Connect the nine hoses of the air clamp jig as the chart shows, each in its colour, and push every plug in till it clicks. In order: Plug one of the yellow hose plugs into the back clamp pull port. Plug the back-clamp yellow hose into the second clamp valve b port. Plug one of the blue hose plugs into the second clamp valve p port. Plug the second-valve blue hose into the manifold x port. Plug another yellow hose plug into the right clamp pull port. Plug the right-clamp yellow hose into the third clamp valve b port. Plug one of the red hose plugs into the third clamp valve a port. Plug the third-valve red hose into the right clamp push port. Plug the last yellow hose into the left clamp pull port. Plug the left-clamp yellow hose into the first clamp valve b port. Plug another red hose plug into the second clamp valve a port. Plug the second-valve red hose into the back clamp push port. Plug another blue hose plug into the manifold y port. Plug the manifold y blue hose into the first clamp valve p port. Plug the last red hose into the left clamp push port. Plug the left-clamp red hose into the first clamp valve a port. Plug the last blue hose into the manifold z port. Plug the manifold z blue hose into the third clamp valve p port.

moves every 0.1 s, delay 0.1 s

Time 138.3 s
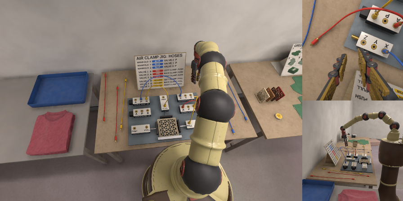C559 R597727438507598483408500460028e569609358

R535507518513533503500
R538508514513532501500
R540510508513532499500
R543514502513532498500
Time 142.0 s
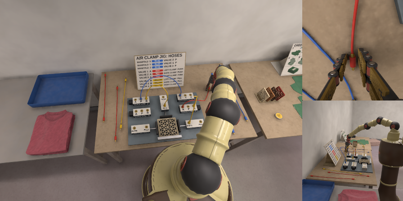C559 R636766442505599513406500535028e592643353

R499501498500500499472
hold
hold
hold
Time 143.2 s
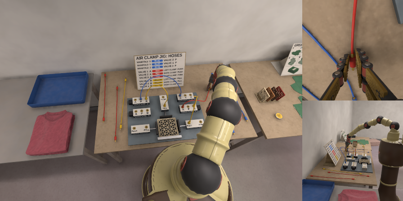C559 R636760440505599513407500536015e591635351

R498430498495513503500
R498429497491521505500
R498435497489528507500
R497440497489531508500
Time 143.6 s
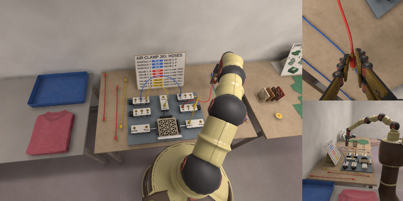C559 R636732441502600503420500560015e591619353

R496447491491532509500
R493449482492532509500
R490455471493532511500
R487463461494532512500
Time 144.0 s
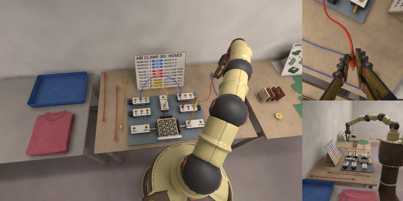C559 R633713434488599494454500589015e593608350

R486475454495532513500
R485484451497533513500
R485491450498533513500
R484496450499532513500
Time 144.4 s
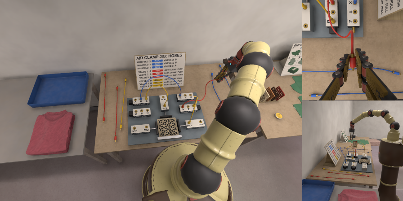C559 R627706416469595501499499600015e597590338

R482499451501532513500
R480501452502532513500
R478504453504532512500
R476507455505531511500
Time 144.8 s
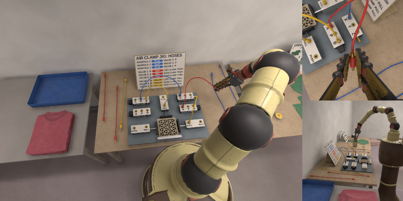C559 R619708397458588521544499590015e597577322

R474510457506531511500
R472513460508532510500
R472518462509531509500
R472522463509530507500
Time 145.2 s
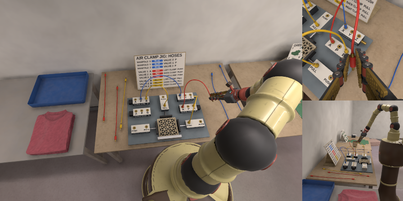C559 R608714381462578550579499561015e593572307

R474530465508528505500
R476540467508524504500
R482546473506518503500
R491545482504511501500e510538504
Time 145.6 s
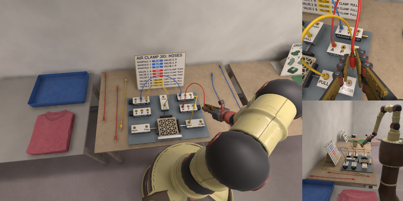C559 R599729369477569568595500531015e589583300

R497537489e519530513
R499527494
R500515497
hold
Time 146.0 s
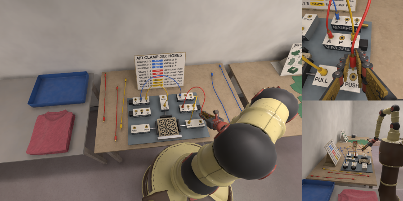C559 R598743365480569570596500528015e594593302

R498499498
hold
hold
hold
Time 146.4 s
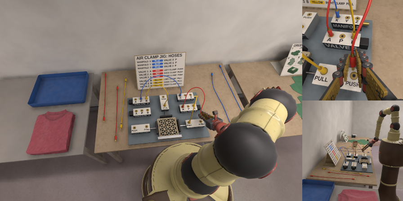C559 R598743366480569570596500528015e595593303

hold
R501498500
hold
hold
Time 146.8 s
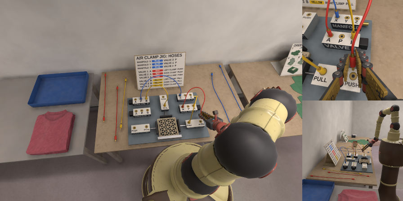C559 R599743366480569570596500528015e595593303

hold
R500507495
R501515491
R501517491e512518504
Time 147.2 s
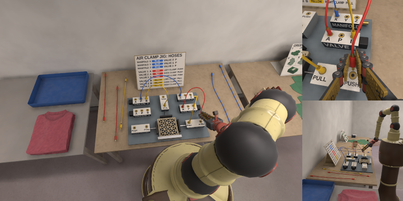C559 R599746364480569570596500528015e597597303

R501513495e510513506
R500507498500501500500
hold
hold
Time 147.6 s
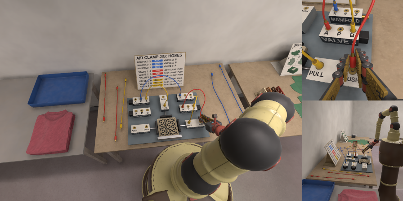C559 R599750363480568570596500527015e599600304

hold
R499499499
hold
hold
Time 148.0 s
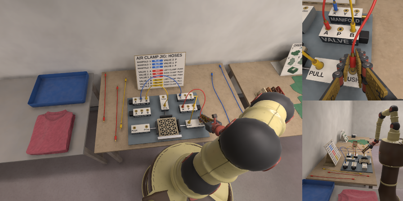C559 R599750363480568570596500527015e599600304

R498499499
hold
hold
hold
R499500496
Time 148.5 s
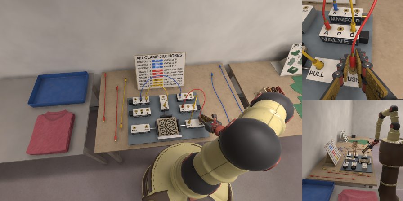C559 R599750363480569570596500527015e598600304

R499501494
R500501491
R500500488
R501500485
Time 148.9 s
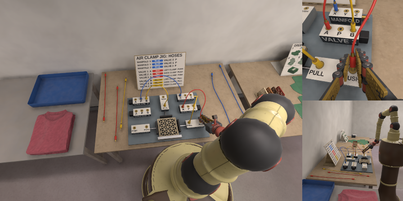C559 R600750361480567572596500527015e600601301

R501502485
R500506487
R499510489
R499511493
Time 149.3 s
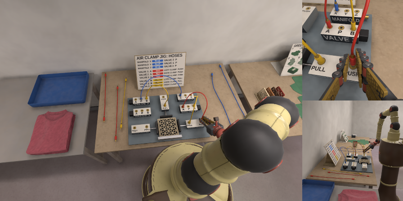C559 R601751359480567572596500527015e602601301

R498508498
R497508499
R497506500
hold
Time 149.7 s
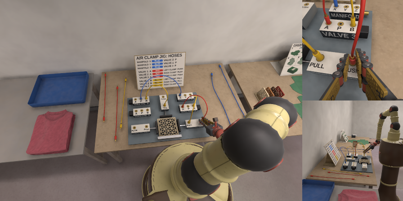C559 R600752359480568571596500527015e602602302

R497505500
hold
hold
R498501500
R499497500
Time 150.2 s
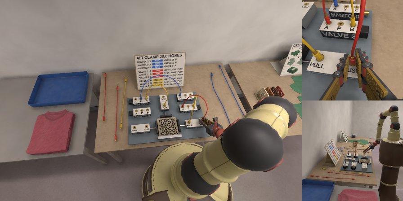C559 R600752359480568570596500527015e601602302

R500496500
hold
hold
hold
hold
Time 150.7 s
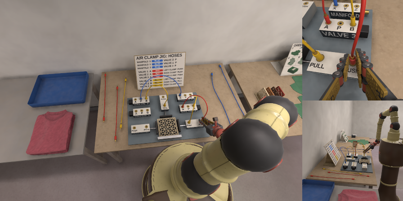C559 R600752359480569570596500527015e601601301

hold
hold
hold
hold
hold
R499498499500500500500
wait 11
R499498499500500500515
R499498499500500500513
hold
hold
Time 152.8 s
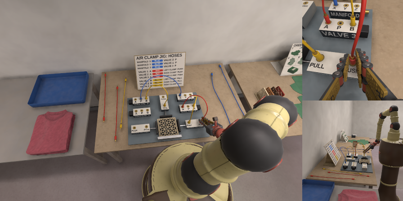C559 R600752359481569569596500527016e601601301

hold
hold
R500497498
R502488491501500500500
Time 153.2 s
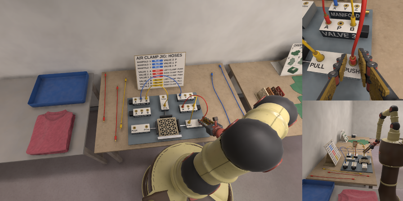C559 R600751358480569570596500527028e601601301

R505475482
R508459474
R508447471500498500500
R505440479499491500500
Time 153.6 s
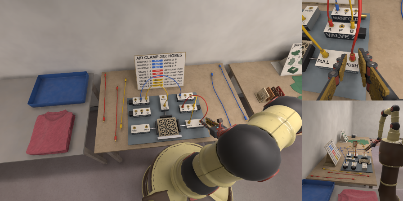C559 R603737349481569570596499527028e600587292

R500438491498483500500
R493446500497476499500
R484458502496472499500
R474472501496468498500
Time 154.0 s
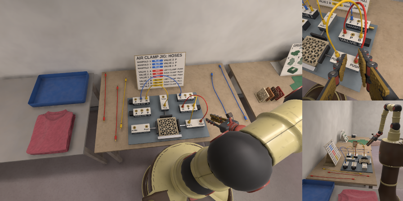C559 R601715348463572559584499554028e596567291

R467481500496466497500
R465489499496464497500
R467493498496464497500
R468496498497464496500
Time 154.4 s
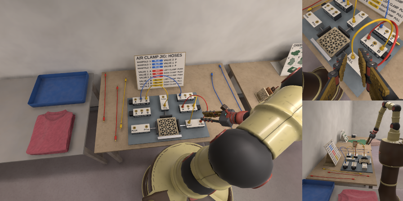C559 R588710348445577531549500587028e592562299

R469497498498465496500
R470498499499465495500
R470499499500465495500
R470499498500466495500
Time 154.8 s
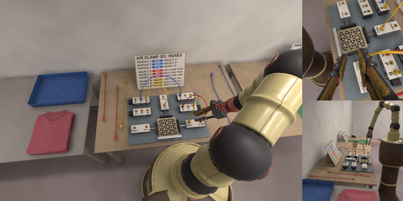C559 R575710348443582500501500600028e583561309

R470500498500466495500
R471501499502466495500
R472501499502466496500
R472502498503466496500
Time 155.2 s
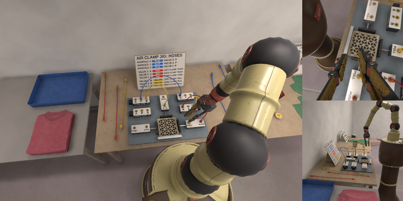C559 R563711347456586476453501588028e572560317

R472502499503466496500
R471502498504466497500
R472502499504466497500
R472503499505466498500
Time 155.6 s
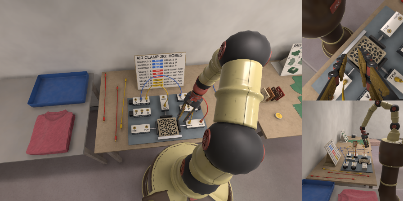C559 R552712347476590463416501555028e558560322

R472503500505466498500
R472503500505466499500
R472503500506466500500
R472504500506467501500
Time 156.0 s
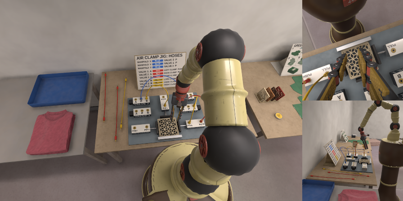C559 R541714348498593463400501508028e544559322

R473504501506467501500
R473504501505466502500
R473503501505466502500
R473503501505466503500
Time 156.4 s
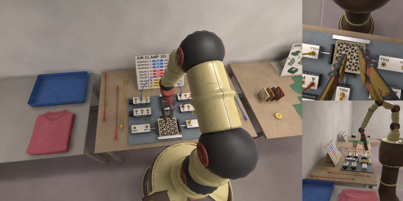C559 R529717349513595472409501460028e532559319

R473504501505466504500
R473504501504467505500
R473504501504467505500
R473504502503466505500
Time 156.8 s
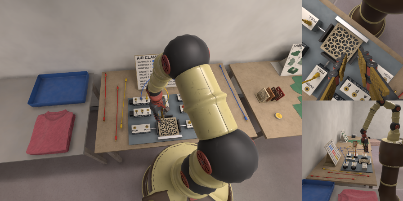C559 R517719350518597486438500421028e523558315

R473504502502466505500
R472504502502466506500
R472505501501466507500
R473505501501466507500
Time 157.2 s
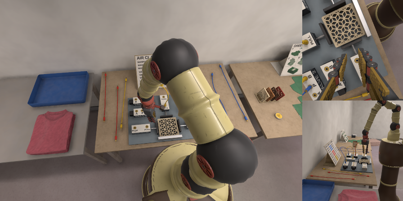C559 R505721351515599497484500401028e517559313

R473505502500466506500
R473504502499466506500
R473505501498466506500
R473505501498467507500
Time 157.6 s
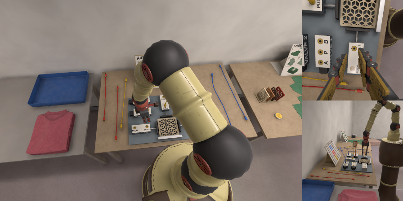C559 R492724352506600502539499408028e512560314

R473505501497466506500
R473505501497466505500
R472506502496466505500
R471507501495466505500
